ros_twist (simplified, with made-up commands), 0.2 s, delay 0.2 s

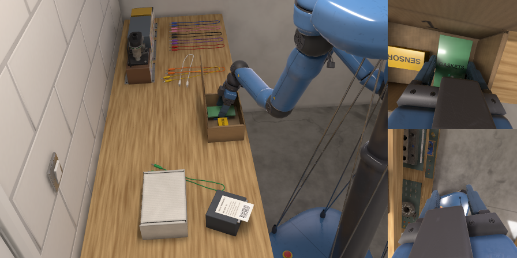R 407 -180 1050, 34 -5 -94, -14 -99 0, 62. L 560 201 902, 17 31 -93, 87 -49 -1, 71. Base. Camera -600 1021 2056, 65 -37 -67, -54 -84 -5

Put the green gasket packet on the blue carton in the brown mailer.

right_twist: {linear: {x: 0.000, y: 0.000, z: 0.000}, angular: {x: 0.00, y: 0.00, z: 0.00}}
right_gripper: {position: 0.062}
left_twist: {linear: {x: 0.000, y: 0.000, z: 0.000}, angular: {x: 0.00, y: 0.00, z: 0.00}}
left_gripper: {position: 0.086}
cmd_vel: {linear: {x: 0.000, y: 0.000}, angular: {z: 0.00}}
